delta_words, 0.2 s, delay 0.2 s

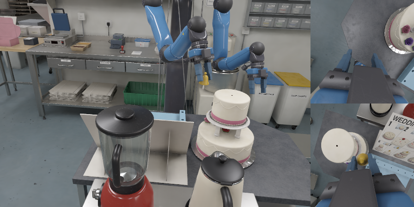R 220 340 944, 19 90 -40, -91 0 -42, 35. L 566 485 1165, 10 94 -34, -96 0 -29, 62. Base. Camera 696, 1 44 90, 100 -3 0

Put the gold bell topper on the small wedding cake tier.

R right 95 up 4 near 15 tipnear 1 ccw 6 tipright 1 close 15 L right 0 B500500500
